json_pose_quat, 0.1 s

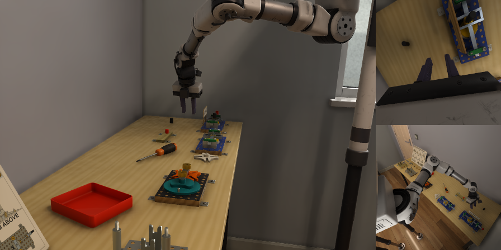R 759 -33 79, 6 -31 -95, -99 -15 -2, 32. Base. Camera 108 1233 350, 45 -87 -23, -89 -46 3
{"arm": {"position": [0.759, -0.033, 0.079], "rotation": [0.100, 0.746, -0.646, 0.128], "gripper": 0.032}, "base": [0.000, 0.000, 0.000]}

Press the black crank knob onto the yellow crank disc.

{"arm": {"position": [0.792, -0.052, 0.074], "rotation": [0.084, 0.857, -0.478, 0.173]}}
